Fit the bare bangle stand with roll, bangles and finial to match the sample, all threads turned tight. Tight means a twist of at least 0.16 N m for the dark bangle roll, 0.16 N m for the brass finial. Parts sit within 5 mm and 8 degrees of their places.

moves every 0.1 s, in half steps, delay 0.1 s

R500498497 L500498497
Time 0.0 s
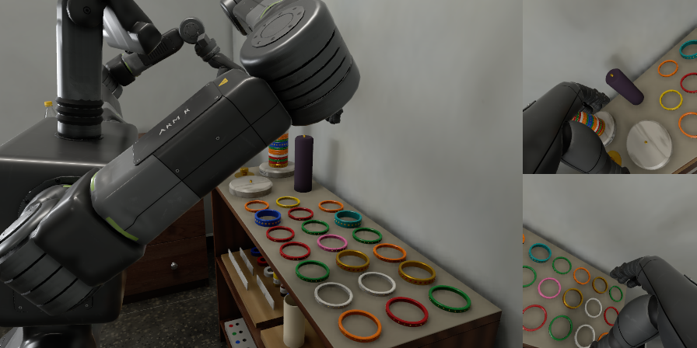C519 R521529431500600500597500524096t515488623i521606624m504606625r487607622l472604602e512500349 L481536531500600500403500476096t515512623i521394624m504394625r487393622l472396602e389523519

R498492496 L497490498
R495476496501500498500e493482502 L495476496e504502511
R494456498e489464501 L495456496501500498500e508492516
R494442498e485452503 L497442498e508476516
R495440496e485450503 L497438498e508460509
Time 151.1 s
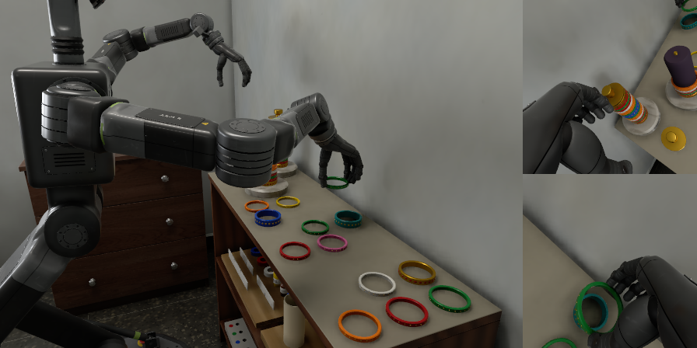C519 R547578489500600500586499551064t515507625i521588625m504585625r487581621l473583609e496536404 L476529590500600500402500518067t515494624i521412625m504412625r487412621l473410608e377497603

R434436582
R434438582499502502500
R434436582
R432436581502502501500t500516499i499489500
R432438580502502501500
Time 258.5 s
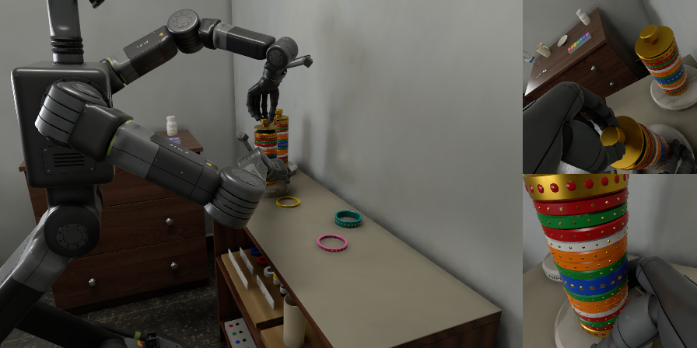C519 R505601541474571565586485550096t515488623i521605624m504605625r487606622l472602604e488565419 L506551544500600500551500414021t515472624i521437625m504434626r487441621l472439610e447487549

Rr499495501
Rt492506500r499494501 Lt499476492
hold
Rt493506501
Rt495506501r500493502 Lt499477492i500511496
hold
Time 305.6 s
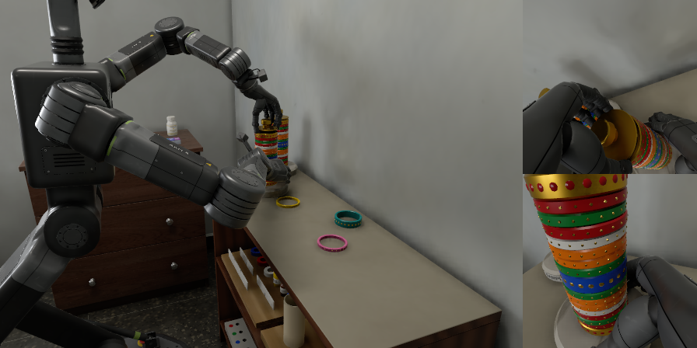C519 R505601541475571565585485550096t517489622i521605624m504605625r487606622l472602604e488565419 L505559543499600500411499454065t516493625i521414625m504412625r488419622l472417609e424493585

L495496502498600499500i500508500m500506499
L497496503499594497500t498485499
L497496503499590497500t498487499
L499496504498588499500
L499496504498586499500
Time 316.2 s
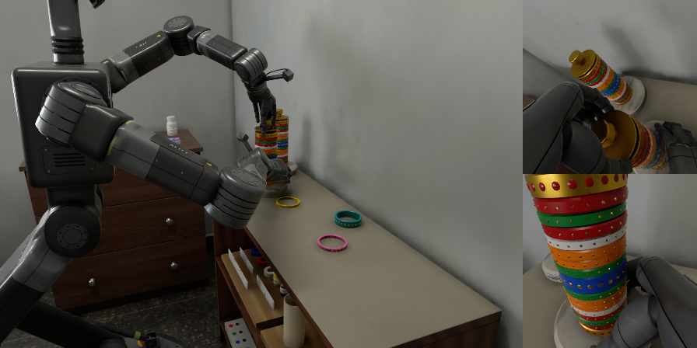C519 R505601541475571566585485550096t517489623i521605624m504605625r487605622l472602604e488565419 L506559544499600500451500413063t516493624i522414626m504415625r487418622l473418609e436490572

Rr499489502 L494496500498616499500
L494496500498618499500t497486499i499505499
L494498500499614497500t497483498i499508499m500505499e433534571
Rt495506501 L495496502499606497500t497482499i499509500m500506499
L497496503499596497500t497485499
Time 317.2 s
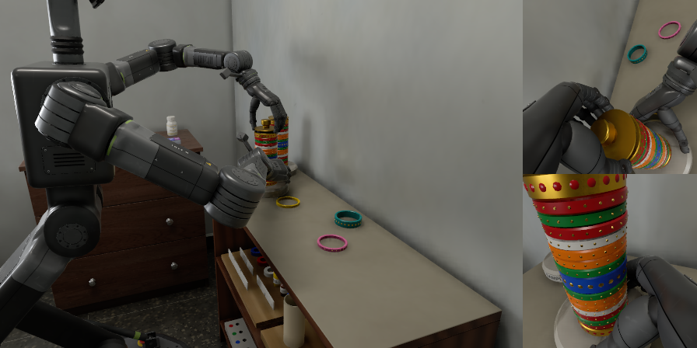C519 R505601541475571565585485550096t517489623i521605624m504605625r487605621l472602604e488565419 L504559543499600500421499561063t516492624i522413625m504414625r488417622l473418609e418508595

L499496504500596500500
Rr500489502 L499496504498606499500
L499496502498614499500t494489499i500508500e576526445
L499496502498618499500t493485498i500510500m501508499r500502500
L496494500498620499500t498487499m502507499
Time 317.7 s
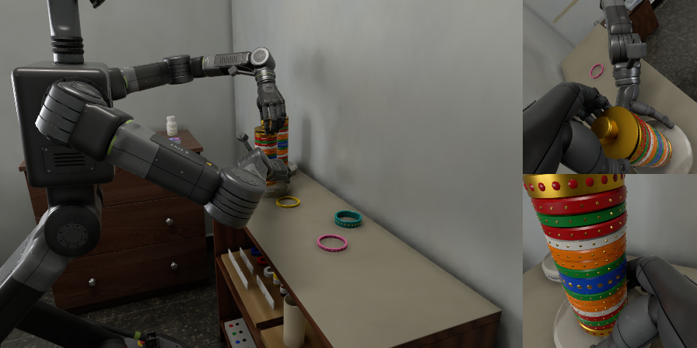C519 R505601541475571565586485549096t517489623i521605624m504605625r488605621l472602604e488565419 L505559545500600501498499600063t514490624i520412625m503413625r488418622l473418609e434517585

L496494500498618499500t498490499i501509500
Rt494506500 L496494500499604502500t496490499i502510500r500501500
L498494499499562502500t491490499i500509500m501506499
Rt494505500r499490503 Lt495492499i500507500m502505499r500501500
Lt497493500i500505500
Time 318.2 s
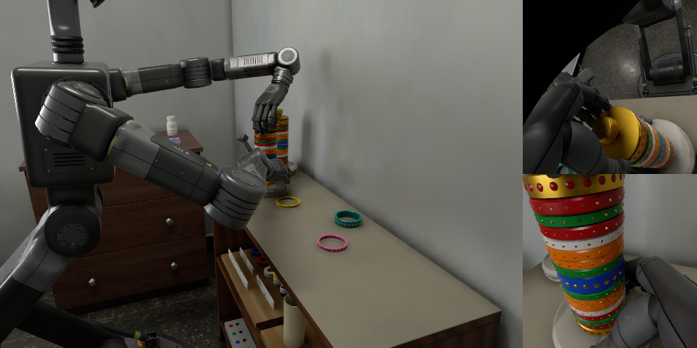C519 R505601541475571566586485550096t518489622i521605624m504605625r488604622l472602604e488565419 L505559544499600500560501580062t514491624i521413625m503414625r488420622l473418609e448518568

Rr499491502 Lt498495500m502504499
L495494502500502500500t499495500i500504500
Li500505500
Rr499493501 L497494503t499493500
Li500506500
hold
Rr498494502
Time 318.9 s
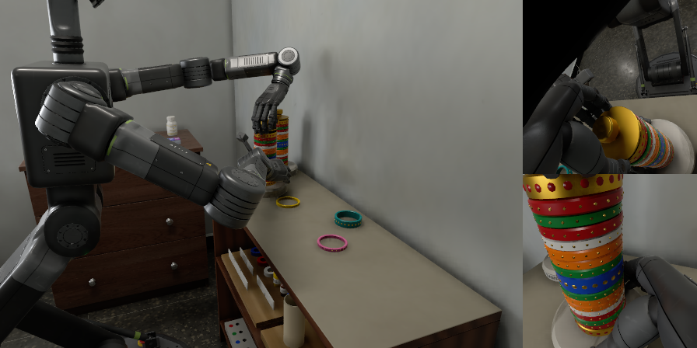C519 R505601541475571566586485550096t518490622i521605624m504605625r488604622l472602604e488565419 L505559544500600500560500580063t514491625i521413625m503414625r488420622l473418609e448518568

Lr500501500
Lm502505499
Rr498494501 Lt499495500i500505500m501503499
Rr498495501 Lt500498500i500501500m500501500r500499500
Lt500501500i500499500m500499500l500499500
Rr498495501 Lt500502500i500499500m500499500r500498500l500498500
Lt500502500i500498500m501498500r500497500l500497500
Rt494504501r498496501 Lt500503500i500498500m501498500r500496500l500497500
L497498501t500507500i500494500m501495500r500491500l500493499
Li500496500m501494499r500488500l500490498
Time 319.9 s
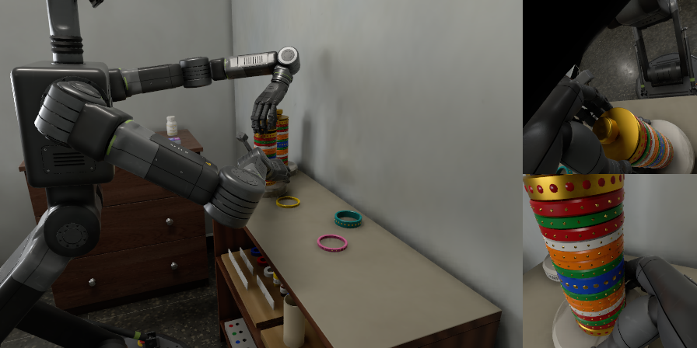C519 R505601541475571565585485550096t517490622i521605624m504605625r487604622l472602604e488564419 L504559545499600500560501580070t514495625i521409625m503409626r488416622l472414609e448518568

Rr499497500 Lt501504500m501497500
hold
Lm500501500
hold
Rt494504500r499497501
hold
Rr499498501 L498498499500492500500e493492508
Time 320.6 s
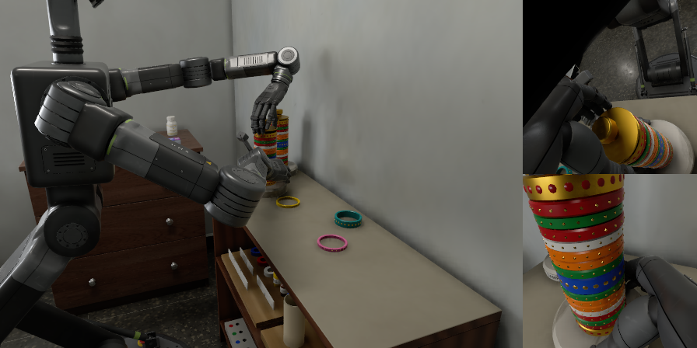C519 R505601541474571565585485550096t517490623i521605624m504605625r487605621l472602604e488564419 L504559545499600500560501580079t515500625i521406625m504406625r488406622l472405607e448518568

L498498499501458498500
L498498499501422498500
Rr499497501 L496498500500402500500
L496498500500396500500e421496586
L498498499498396499500
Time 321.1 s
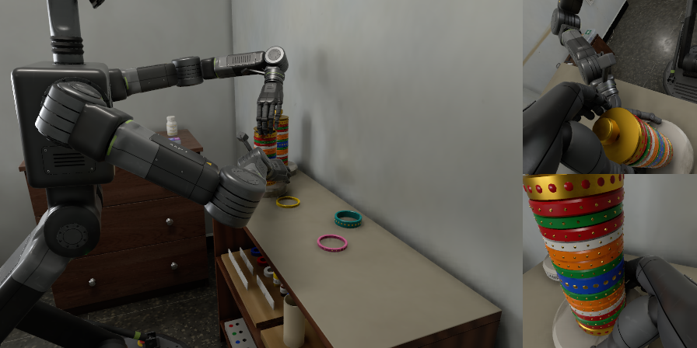C519 R505601541474571565586485550096t517490622i521605624m504605625r487605622l472602604e488564419 L504559545499600501504499600079t515500625i521406625m504406625r488405622l472405607e435518584

L499496497498406499500
Rr499498501 L500496496496440499500
hold
hold
L498500499500498500500
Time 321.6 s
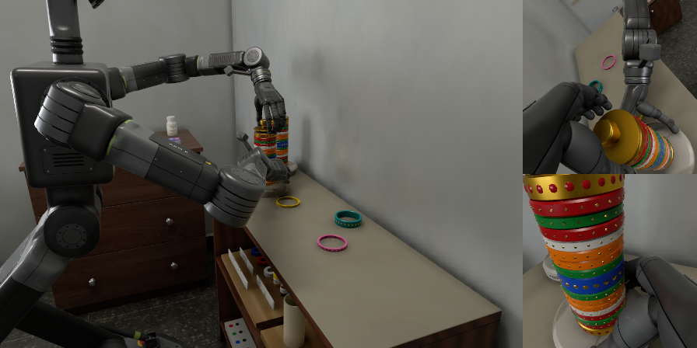C519 R505601541474571565586486550096t517490622i521605624m504605625r487605622l472602604e488564419 L504559544500600500462500592079t515500625i521406625m504406625r488405622l472405607e426516592

hold
hold
hold
hold
hold
Rr499498500
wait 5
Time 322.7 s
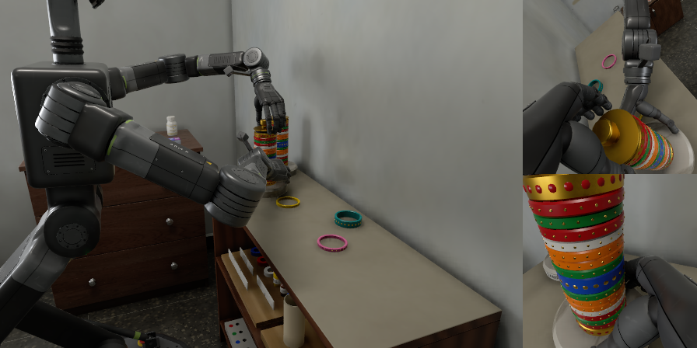C519 R505601541474571565586486550096t517490622i521605624m504605625r488605622l472602604e488564419 L504559544500600500461500592079t515500625i521406625m504406625r488405622l472405607e425516592

hold
Rr500499501
hold
hold
hold
hold
hold
hold
Rr499499500
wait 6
L497498501i500502500m500501500r500501500l500501500
L495498502t500494500i500506500m500505500r500505500l500504502
Lt500491500l500504502
Lt500496500i500506500m500505500r500505500l500506502
Lt500501500i500501500m500505500r500505500
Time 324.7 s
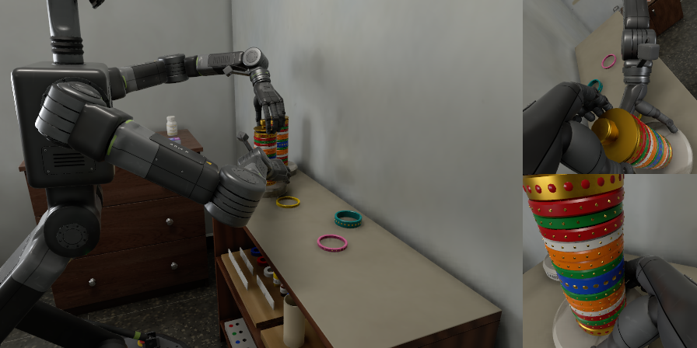C519 R504601541474571565586486550096t517490622i521605624m504605625r488605622l472602604e488564419 L503559545500600500461500592069t515495625i521411625m504410625r488410622l472409608e425516592

Lt500501500i500501500m501500500r500505500l500503500
Lt501486500i500507501m500502500r500504500l499500499
L498498499500504500500t501472497i500514500m500506499l499498499e503492497
Rr499499500 L498498499500524500500t502464494i499519499m500510499l499497498
L500496500500546500500t502468495l499497498
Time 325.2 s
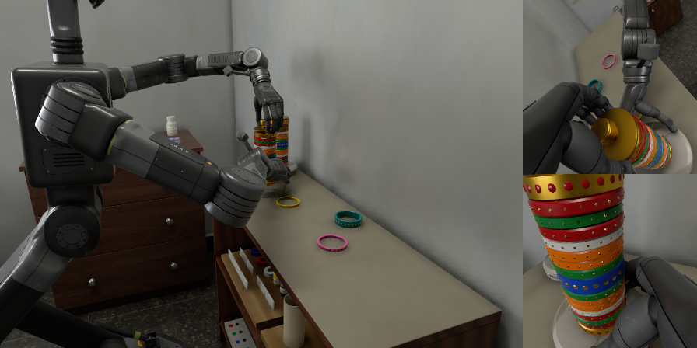C519 R504601541474571565586486550096t517490622i521605624m504605625r488605622l472602604e488564419 L503559545500600500463500593064t514491625i521412626m503411625r488416622l473418611e426516592

L499496497500558500500t502471495i499520498m501512498r500503500l499499498
L497494497500562500500t500479497i500516499m502508499
L494494498500564500500t497486498i501513499m503506499
L494494500500566500500t493491499i502510500m503504500e551496448
L496494500500564500500t492494500i502508500m501503500
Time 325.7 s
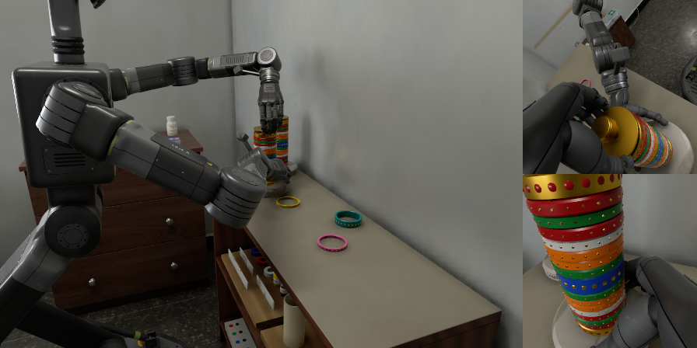C519 R504601541474571565586486550096t517490622i521605624m504605625r487605621l472602604e488565419 L504559545499600500510500599062t520489624i519412625m504413625r488419622l472417609e437518582

L497494501500564500500t492496500i502507501m501502500
L499494502500562500500i501509500
L500496500500560500500t492490499i500509500m501505499
L500496500500540500500t492483498i500511499m501508499r500502500
Lt499478497i500514499m501509498r500503500
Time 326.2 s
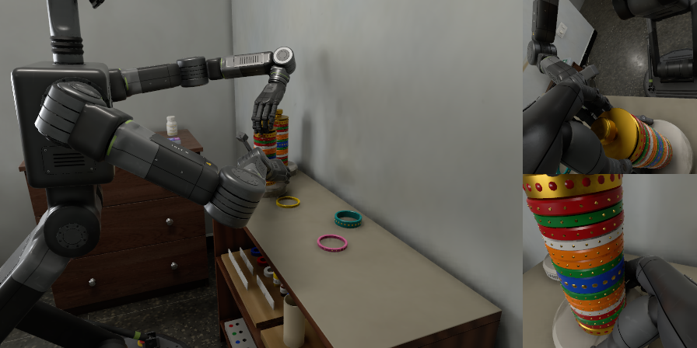C519 R504601541474571565586486550096t517490622i521605624m504605625r488605621l472602604e488565419 L504559545500600499557500582063t513491625i521414626m503413626r488419622l472417609e447518569

Rr499499501 Lt500481498i500512499m502507499
L494494504t500486499i500510500m502505499r499500500
Lt500490499i500508500m502504499r500498500
Lt500492500i500506500m502503500
Lt500494500m502503500
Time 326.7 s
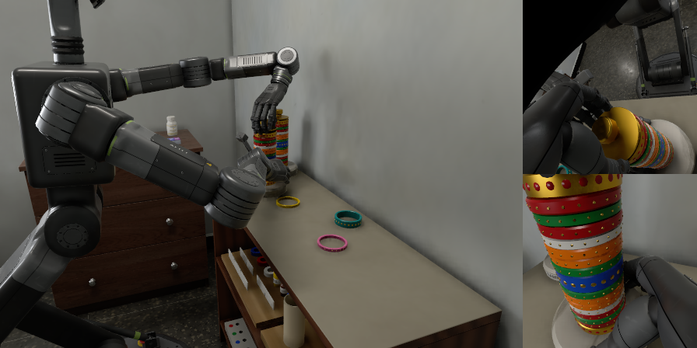C519 R504601541474571565586485550096t517490622i521605624m504605625r488605622l472602604e488565419 L504559545500600500560500580064t513492624i521414625m503413626r488419622l472417609e447518569

Rr498498501 Li499505500
Lt500492500i499507500r500501500
Lt500489500i500508500m501505499
Lt501488499
Lt501487499i500508500
Rr498498500
Rt493504501 Lt500492500i500505500m501503500
Lt500498500i500501500m500501500
Rr498499500 Lt500501500i500499500m500499500r500499500l500499500
Lt500502500i500499500m500499500r500498500l500498500
Lt500502500i500498500m500498500r500497500l500497500
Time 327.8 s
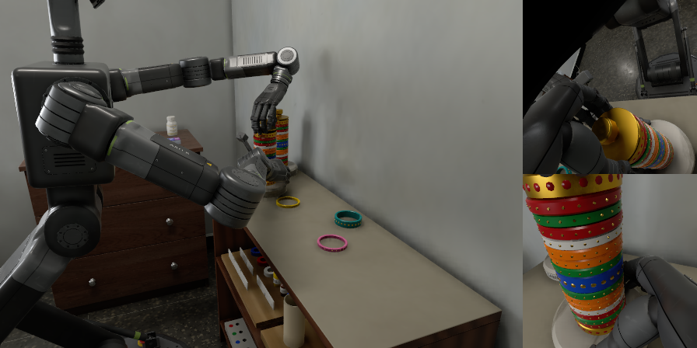C519 R504601541474571565585485550096t517490623i521605624m504605625r487605621l472602604e488565419 L504559545500600500560501580067t513493624i520412625m503411626r488420622l472416609e447518569

Rt494504500 Lt500502500i500498500m500498500r500497500l500497500
Lt501506500i500494500m500494500r500491500l500492499
Rr499498501 Li500495500r500488500l500491498
Lt501504500m501498499
hold
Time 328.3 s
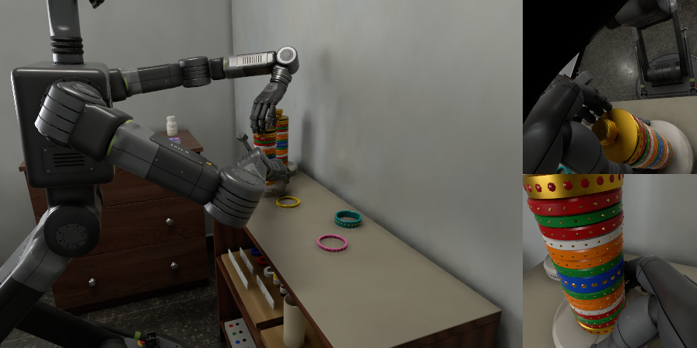C519 R504601541474571565585486550096t516491623i521605624m504605625r487606621l472602604e488565419 L504559545500600500560500580079t514499624i521406625m503405626r488408622l472405607e447518569

Lt501501500
Rt495504500r499498501
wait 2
Rr499498501 L498498499500490500500
L498498499500454500500e471496545
Rr499497500 L498498499500420500500
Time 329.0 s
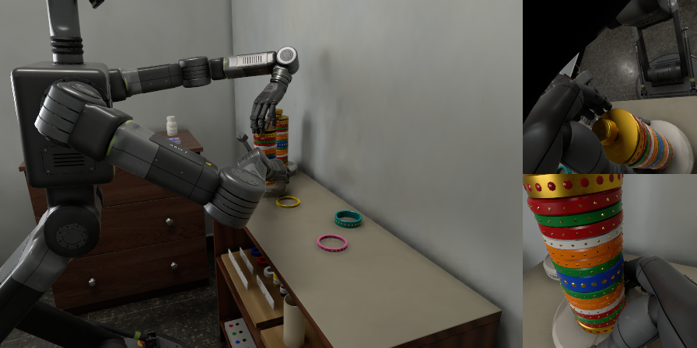C519 R504601541474571565585485550096t517490623i521605624m504605625r488606622l472602604e488565419 L504559545500600500556500583080t515501624i521406625m504406625r488406622l472404607e445518572

L496498500500402500500
L496498499500398500500e420498584
L497498497501398498500
Rr499498501 L500496496499410497500
L500496496496444499500
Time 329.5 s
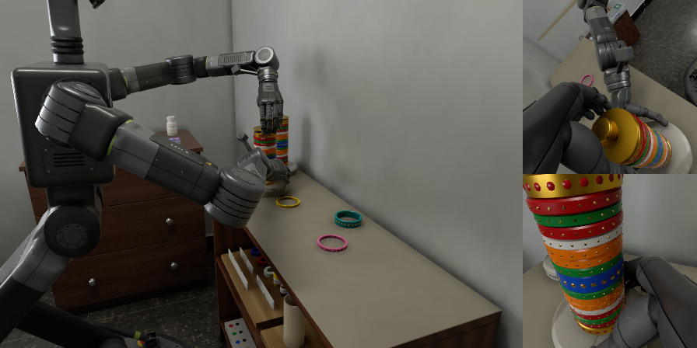C519 R504601541474571565585485550096t517490622i521605624m504605625r488605621l472602604e488565419 L503559545499600501477499597080t515501624i520406625m504406625r488406622l472404607e427516591

hold
Rt495505501
hold
hold
hold
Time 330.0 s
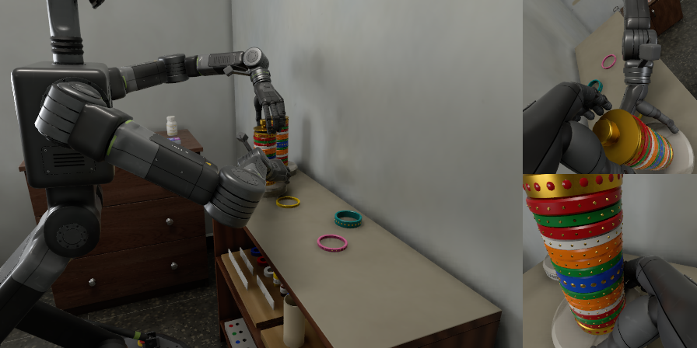C519 R504601541474571565585485550096t517490623i521605624m504605625r487605622l472602604e488565419 L504559545500600499462500592080t515501624i520406625m504406625r488406622l472404607e425516592

hold
hold
hold
hold
hold
Rr498498501
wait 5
Rt494505501
hold
hold
Rr499498500
hold
hold
hold
Rt495504500
hold
hold
Rr499498501 L498498499
hold
Lt500496500i501504500m500505500r500504500l501504502
L498498499t500495500i501505500r500505500
L497498501t500495500i500505500m500505500r500505500l500504501
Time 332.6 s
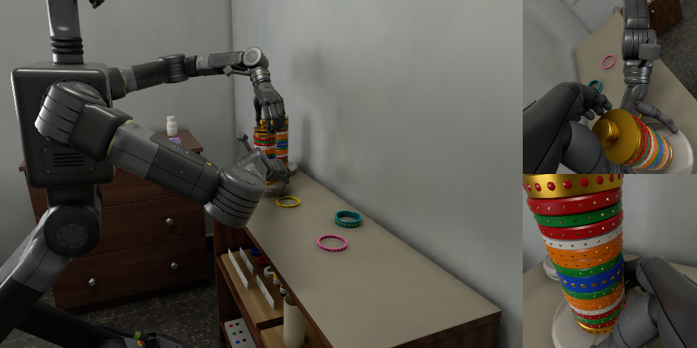C519 R504601541474571565585485550096t517490623i521605624m504605625r488605622l472602604e488565419 L503559545500600499462500592075t515499624i521408625m504409625r488408622l472407608e425516592

Lt500495500i500505500m500505500r500505500l500505501
Lt500495500i500505500m500505500r500505500
Lt500497500i500502500m500501500r500505500l500504501
Lt501484500i499508500m500504500
Lt502471497i499514499m500507499l500502500
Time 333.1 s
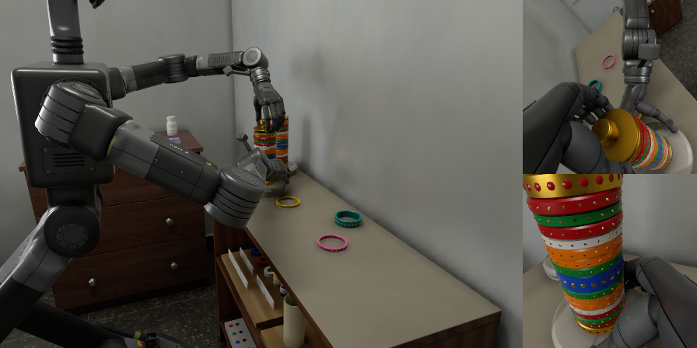C519 R504601541474571565585485550096t517490623i521605624m504605625r488605622l472602604e488565419 L503559545500600499462500592068t515495624i521412625m504412625r488416622l473414609e425516592

L498498499503508499500t502468496i499516499m500509499
L498498499501530498500t502470496i499517499m500510499r500501500l500501500e523498485
L501498498500550500500t501475497i499517499r500502500l500502500
Rt495504500 L499498497499560502500t500479498i500514500
L496498499500562500500t499484498i500512500m502506499
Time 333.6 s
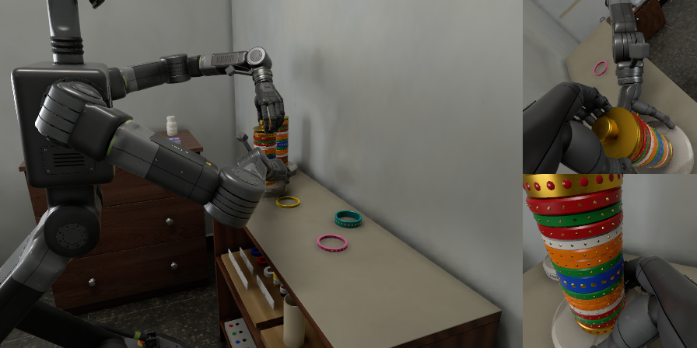C519 R504601541474571565585485550096t517490622i521605624m504605625r488605622l472602604e488565419 L504559545500600500483500598062t516490625i520412625m502413625r488418622l473417609e430517588

L494494498500564500500t498489499i501509500
L492494499500564500500t495492499i501507500m503503499
L496494500500564500500t493494499m502503500e550494444
Rr498498501 L497494501500564500500i502507500r500501500
L500494500500564500500t492494500i500507500
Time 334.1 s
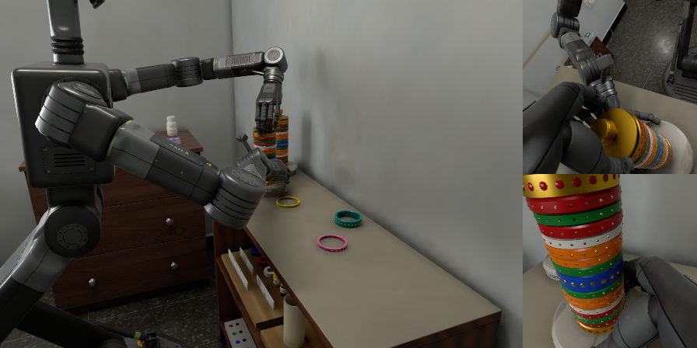C519 R504601541474571565585485550096t517490622i521605624m504605625r488606622l472602604e488565419 L503559545500600500534500594064t518491624i521413625m504413625r488418622l473417609e442518577

L500496500500554500500m501505499
L501496498500534500500t491490499m502507499
Lt498485499i500508500m502507499r500502500
Lt500483499i500510500m501508499
Lr500502500
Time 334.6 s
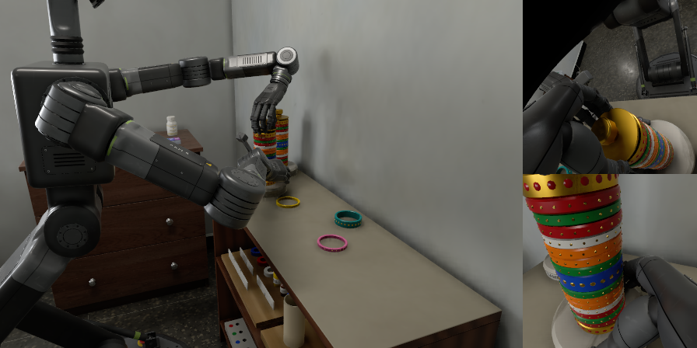C519 R504601541474571565585485550096t517490622i521605624m504605625r487606622l472602604e488565419 L504559545500600499560501580064t512492624i520414625m505412625r488420622l473417609e447518569

Rr498497500 Lt501485499
Lt501486499i501509500r500500499
Lr500499500
Lt501487499
Lr500501500
Li500508500m500507499r500501500
Lt501488499
Rr499497501
Rt494504501 Lt501492500i500505500m500505500
Lt500498500i500502500m500501500
Lt500501500i500499500m500499500r500499500l500499500
Lt500501500i500499500m500499500r500498500l500498500
Lt500502500i500498500m500498500r500497500l500497500
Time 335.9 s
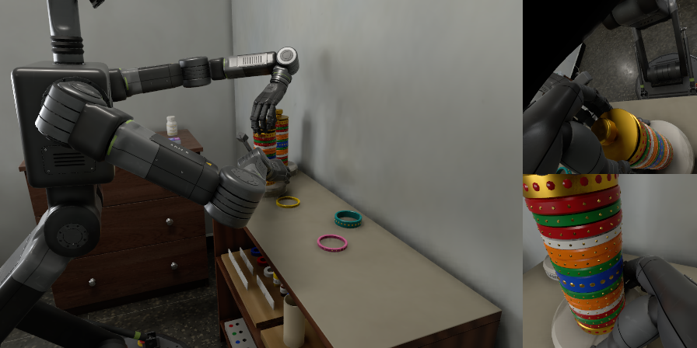C519 R504601541474571565585485550096t517490623i521605624m504605625r487605621l472602604e488565419 L504559545500600499561501579067t513493624i520412625m504411626r488420622l473416609e447518569

Rt494504500 Lt500502500i500498500m500498500r500497500
Lt500507500i500494500m500494500r500492500l500493499
Rr499497501 Lt501506500m500496500r500488500l500491498
Lt502504500i501497500m500499500r500490500
Ll500497499
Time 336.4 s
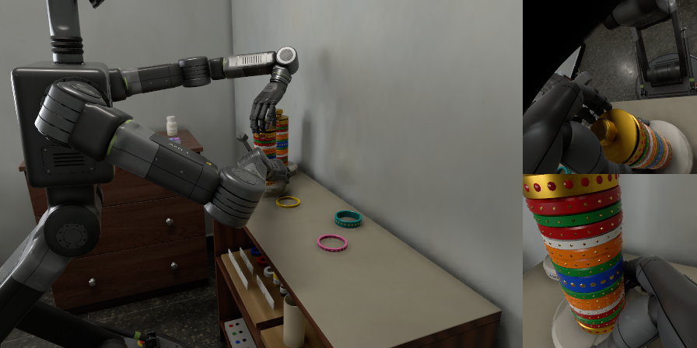C519 R504601541474571565585485550096t517490623i521605624m504605625r487606621l472602604e488565419 L503559546500600500561501580079t513500624i520406625m504405626r488409622l472406608e447517569

Rr499497502
hold
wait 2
L500498500500492500500
Rr498497500 L498498499502458501500e470498540
L498498499502422501500
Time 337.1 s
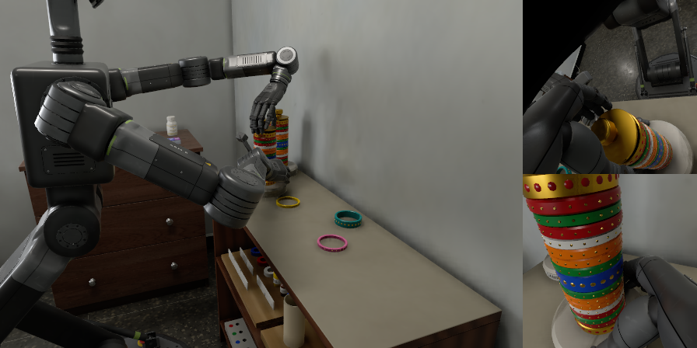C519 R504601541475571565586485550096t517490622i521605624m504605625r488605622l472602604e488565419 L504559545500600500557500582079t515500624i521406625m504406626r488406622l472405607e445517572

L496498500500402500500
L496498499498398499500e420498585
L497498497499396497500
L498496495498406499500
L500496496498440499500
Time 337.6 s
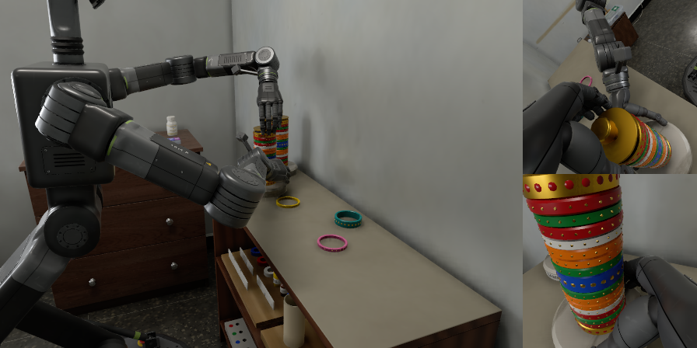C519 R504601541474571565585485550096t517490622i521605624m504605625r487605622l472602604e488565419 L503559545500600501479499598079t515500624i521406625m504406626r488406622l472405607e427516591

hold
Rr499497501
hold
L498498499
hold
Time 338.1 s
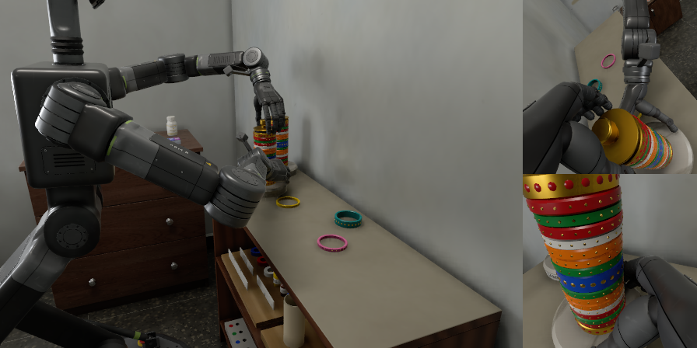C519 R504601541474571565585485550096t517490622i521605624m504605625r487605622l472602604e488565419 L504559545499600500462500592079t515500624i521406625m504406626r488406622l472405607e425516592

hold
hold
Rr499497500
hold
hold
hold
Rr500497501
hold
hold
Rr499497502
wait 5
Rr499498500
